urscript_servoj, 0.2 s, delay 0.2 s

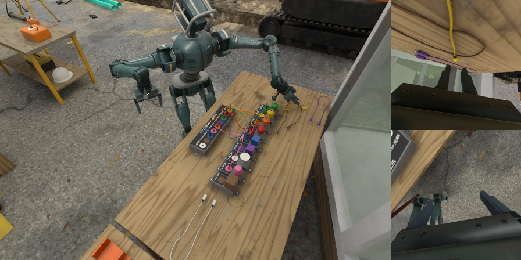R joints 134 75 -114 96 -77 107 -159, 399 -442 235, 0 0 -100, 0 -100 0, 110. L joints 100 48 -122 81 48 -72 -75, 607 464 64, 42 63 -65, -83 56 1, 25. Torso joints 372. Base. Camera 1296 -569 988, -62 26 -74, 44 90 -4
servoj([2.3444, 1.3112, -1.9975, 1.6768, -1.3467, 1.8729, -2.7834]) # right
rq_move(0) # right
servoj([1.7432, 0.8436, -2.1319, 1.4211, 0.8366, -1.2515, -1.3176]) # left
rq_move(197) # left
set_torso([0.372])
set_base([0.000, 0.000, 0.0000])

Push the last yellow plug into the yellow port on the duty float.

servoj([1.7183, 0.8366, -2.1308, 1.3670, 0.8335, -1.2047, -1.3401]) # left
rq_move(183) # left
set_base([0.000, 0.000, -0.0001])
